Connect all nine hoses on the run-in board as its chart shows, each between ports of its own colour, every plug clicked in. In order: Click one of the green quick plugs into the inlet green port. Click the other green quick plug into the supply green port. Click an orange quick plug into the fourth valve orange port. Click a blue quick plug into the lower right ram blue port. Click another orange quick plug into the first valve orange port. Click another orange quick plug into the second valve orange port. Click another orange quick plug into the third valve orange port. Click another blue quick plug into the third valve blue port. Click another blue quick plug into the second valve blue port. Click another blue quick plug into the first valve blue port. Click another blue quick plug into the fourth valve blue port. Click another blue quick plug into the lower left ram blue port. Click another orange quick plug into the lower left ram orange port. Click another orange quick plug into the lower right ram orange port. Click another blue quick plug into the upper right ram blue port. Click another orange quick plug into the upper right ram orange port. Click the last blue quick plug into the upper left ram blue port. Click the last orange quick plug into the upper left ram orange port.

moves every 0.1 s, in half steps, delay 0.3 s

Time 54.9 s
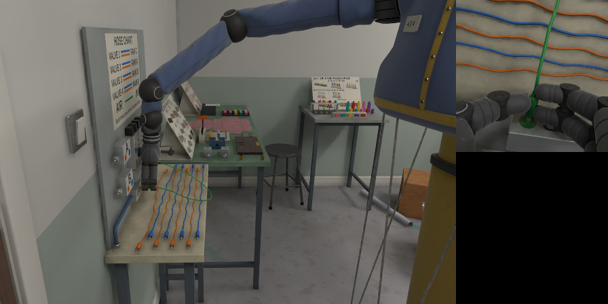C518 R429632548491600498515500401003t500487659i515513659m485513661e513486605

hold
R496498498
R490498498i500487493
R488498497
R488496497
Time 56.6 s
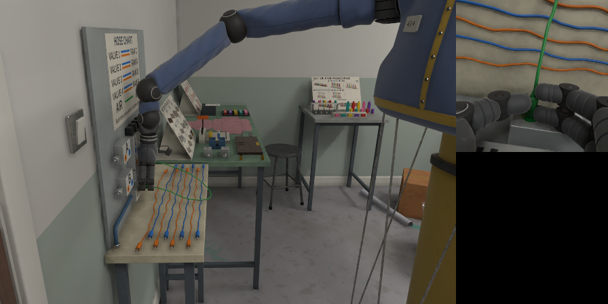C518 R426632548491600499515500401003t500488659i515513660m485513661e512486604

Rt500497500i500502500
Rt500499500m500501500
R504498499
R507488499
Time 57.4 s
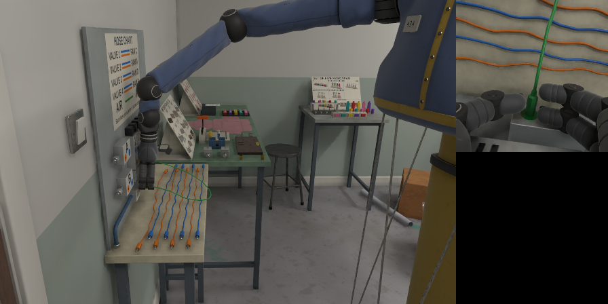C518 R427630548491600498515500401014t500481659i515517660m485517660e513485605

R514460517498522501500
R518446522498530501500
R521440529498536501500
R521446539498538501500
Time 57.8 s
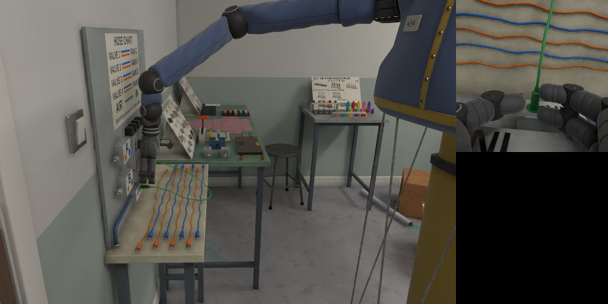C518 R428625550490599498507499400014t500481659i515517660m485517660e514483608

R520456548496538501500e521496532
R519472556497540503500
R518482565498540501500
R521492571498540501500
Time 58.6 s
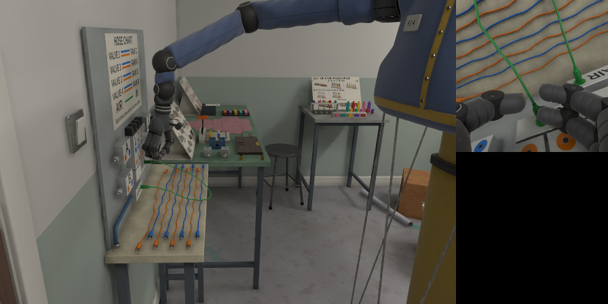C518 R435610572486599501454495412014t500481659i515517660m485517660e527477629

R511530565500538503500
R505538560501538504500
R502546560501540504500
R501550558501540504500
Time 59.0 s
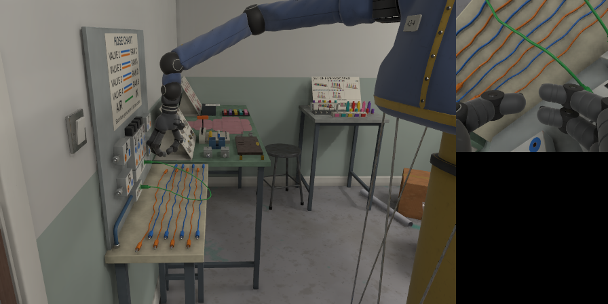C518 R438613587485599504430492429014t500481659i515517660m485517660e535479637

R501552558501540504500
R497552557501540504500
R493552555501540504500e479546468
R488550553502538506500e470546460
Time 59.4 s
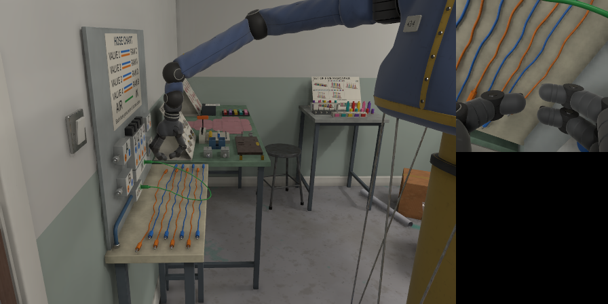C518 R437623601484598508413490452014t500481659i515517660m485517660e538484640

R484548551502536506500
R481542546503534503500
R484534538501528502500
R492522522501518502500
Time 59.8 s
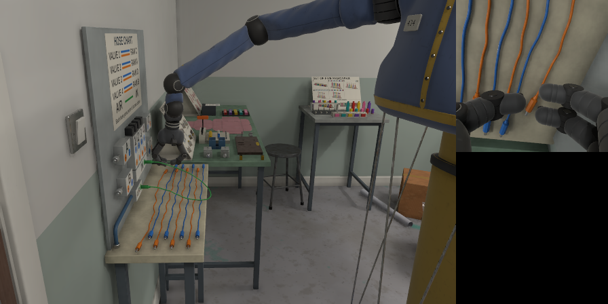C518 R436634613484598514403487478012t500481659i515517660m485514659e538489638

R498512514501512502500
R502504506
hold
hold
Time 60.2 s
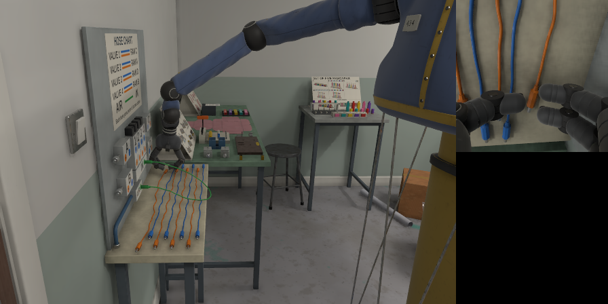C518 R432642620485597517401486496014t500481659i515517660m485517660e535495635

hold
hold
R500502497500504500500
R500506497500506500500
R500508497500506500500
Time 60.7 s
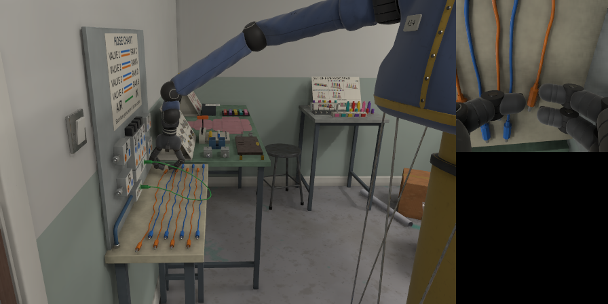C518 R432642621485597517401486496014t500481659i515517660m485517660e535496635

R499510498500506500500
R497508497500508500500
R497508497500508500500
R499508498
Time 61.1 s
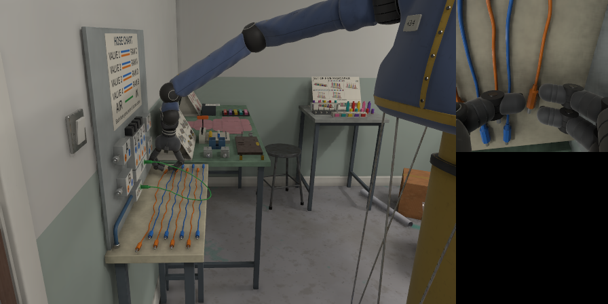C518 R431643621486597517401486500014t500481659i515517660m485517660e535497633

R502510499
R504510499
R504512499
R504512499
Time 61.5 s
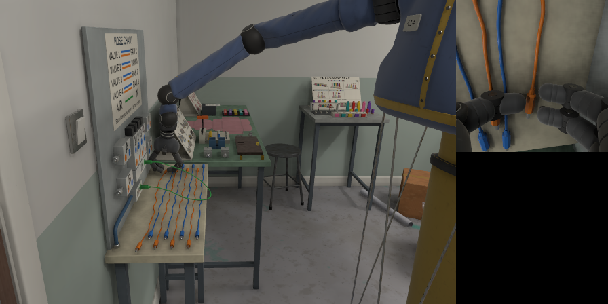C518 R430646621487598518401486504014t500481659i515517660m485517660e533499631

R504496499
R503496497
R503498497t500500501
hold
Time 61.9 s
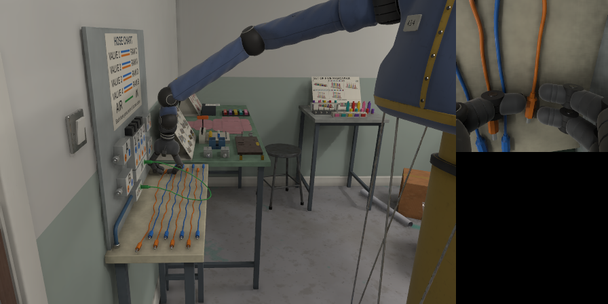C518 R430647621487598518401486504013t500481658i515517660m485517660e533500630

hold
hold
hold
hold
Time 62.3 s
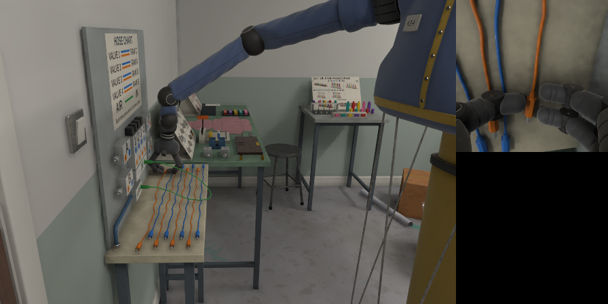C518 R430647621487598518401486504013t500481659i515517660m485517660e533500631

hold
R503504500t500500499
R503508500t500504499i500496500m500496500
Rt500505500m500495500
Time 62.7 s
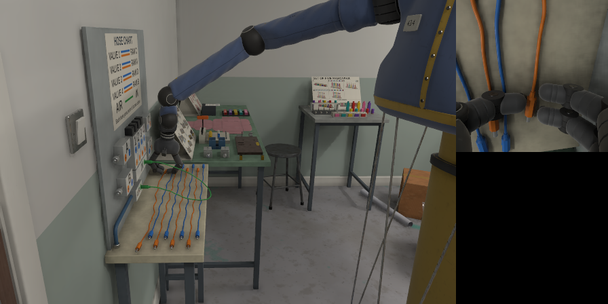C518 R430647621487597518401486504013t500482659i515517660m485517660e533500631

Ri500496500m500495500
Rt500504501i500496501m500495500
Rt500501500i500496500m500499500
Rt500499500i500495500
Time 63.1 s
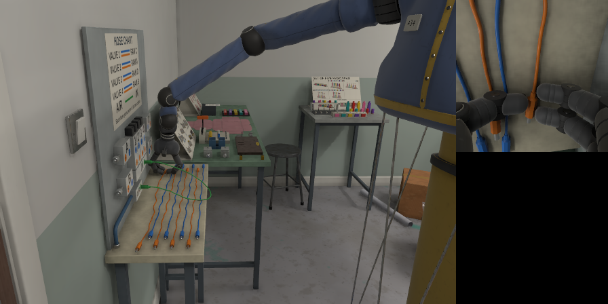C518 R430647621487598518401486504006t500485658i515514660m485513660e533500630

Rt500503498i500498498m500497498
Rt500505498i500497498m500495498
R504502499t500504499i500499499m500497499
R504494499t500504498i500498499m500496498
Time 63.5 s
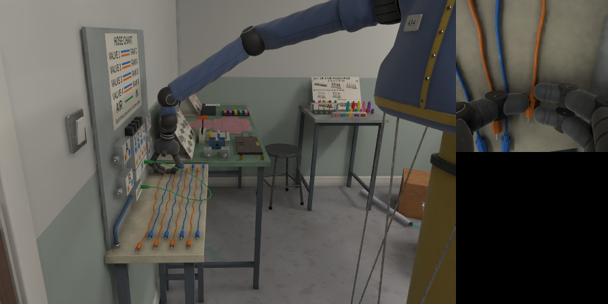C518 R430647621487598518401486504004t500485659i515511660m485513660e533500630

R504486499
R509478498t500505498i500497499m500495498
R516472497
R522468498t500506497i500496498m500494497
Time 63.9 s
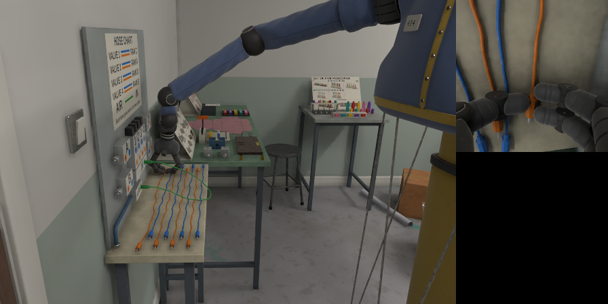C518 R430647621487598518401486504004t500485659i515511660m485513661e533500630

R522468498
R514478499t500507496i500495497m500493496
hold
R503500497
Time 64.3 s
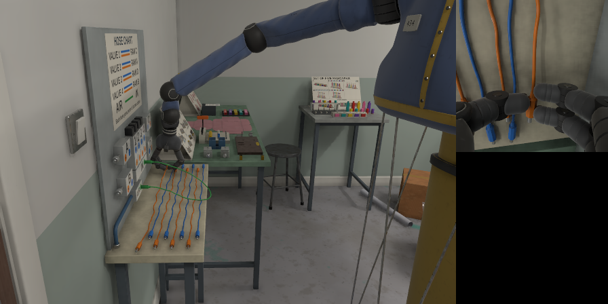C518 R433641621486597518401485504004t500486659i515511660m485513661e536497635

R503500497t500508495i500494497m500492496
hold
R506494495500496500500t500509495i500493497m500491496
R509488492502492499500
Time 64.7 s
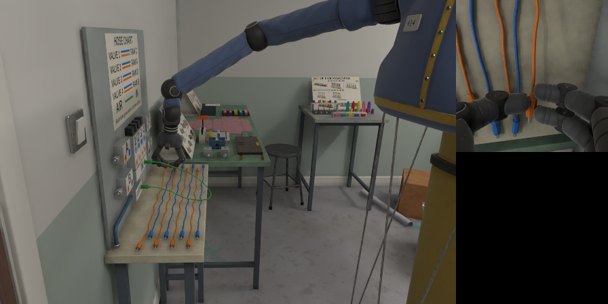C518 R434639621487597518401486504003t500486659i515511660m485513661e537496636

R512480490500484497500t500510494i500493496m500490495
R517472486500478497500
R522462485500470497500t500512493i500492495m500489494e496492498
R524456478500464497500e494484499
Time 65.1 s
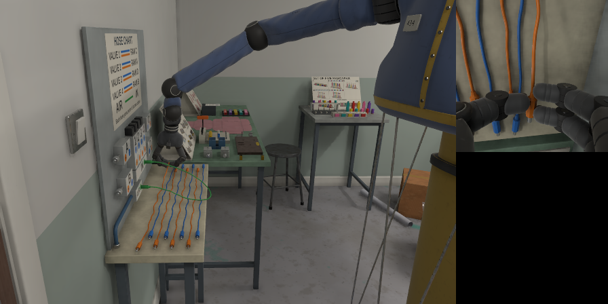C518 R435637620486598517401486498003t500486659i515510660m485513661e538494638

R525454477500460497500
R525454477501460494500t500513492i500490495m500488493
R524454478501462494500
R522454477501462494500
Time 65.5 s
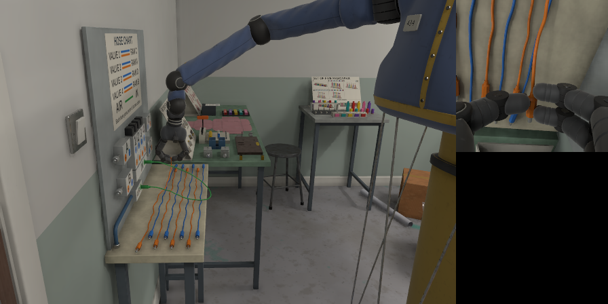C518 R438630617484598515404488477003t500486659i515510660m485513661e541489642

R522454477499460496500t500514491i500489494m500486493
R518456475499460496500
R509460470502460496500t500515490i500489493m500486492
R497466464502460496500e470494475
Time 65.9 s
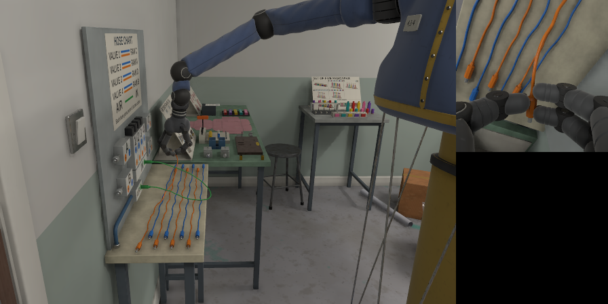C518 R443620612483598511414491450003t500486659i515510660m485513661e546483647

R486476457502462496500t500517489i500488492m500485491
R475480453502462496500
R477484449502460496500
R482484448503460497500t500518488i500486492m500483490
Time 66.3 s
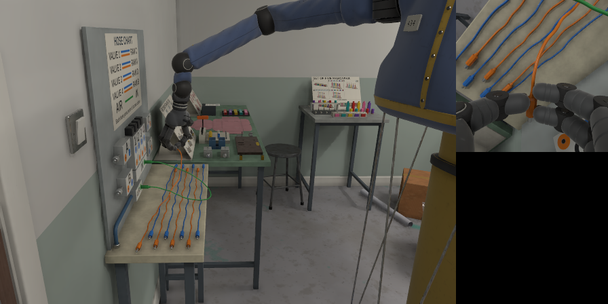C518 R443612606483598507432493427003t500486659i515510660m485513661e547479649

R493486447503462497500
R499486447502462499500
R503486449502460499500e465500466
R503486449503460497500
